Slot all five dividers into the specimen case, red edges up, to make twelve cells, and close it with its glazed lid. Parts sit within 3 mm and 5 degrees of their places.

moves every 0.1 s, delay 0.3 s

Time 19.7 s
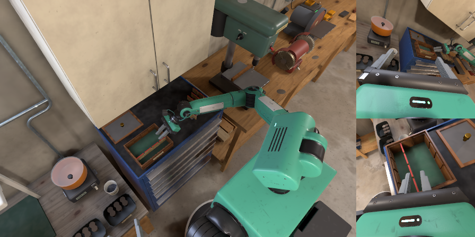C556 R477763401432564464452499588024e603723440 L453720281467526590583463542110e539769219

R533499539500519501500
R534499539500519501500
R534499539500519500500
R534500538500519500500
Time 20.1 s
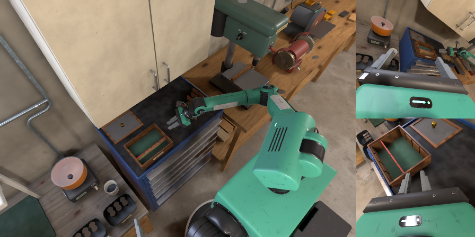C556 R492763420423562486482500598024e626723442 L453720281467526590583463542110e539769219

R534501538500519500500e532498494
R535501538500518500500
R535500539500518499500
R535501539500519499500
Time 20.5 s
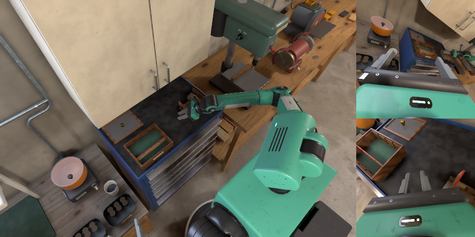C556 R506763437422562508510500599024e642723440 L453720281467526590583463542110e539769219

R534501538500519499500
R535501538500519499500
R536501538500519499500e519494495
R536501537500519499500e517493496
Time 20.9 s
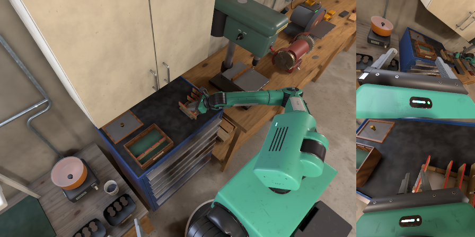C556 R521764454428563528537501593024e653722436 L453720281466526590583463542110e539769219

R535499536499518499500e513493497
R531499531499516499500
R525499525500513499500
R517499517500509499500
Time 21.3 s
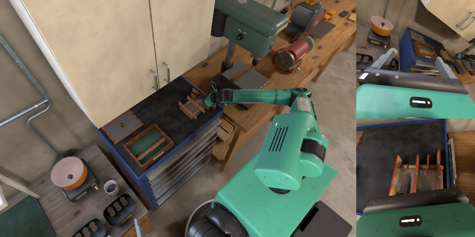C556 R534764469438564544558501581024e660720435 L453720281466526590583463542110e539769219

R510499510500506499500
R505501504
R502503500
hold
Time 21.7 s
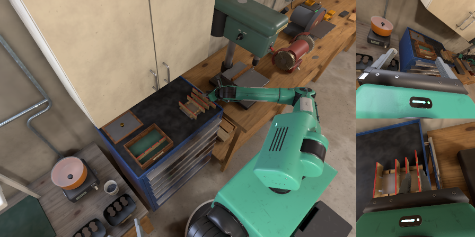C556 R543764479447566553571501570024e664718434 L453720281466526590583463542110e539769219

hold
R500499499
hold
hold
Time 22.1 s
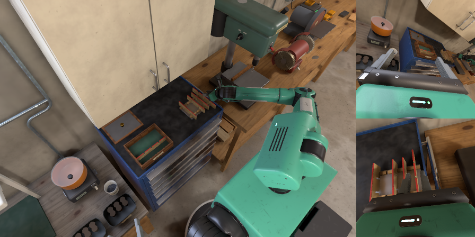C556 R544765480448566554572500569024e664719433 L453720281466526590583463542110e539769219

hold
R499498498
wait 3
R499506500
R497513502
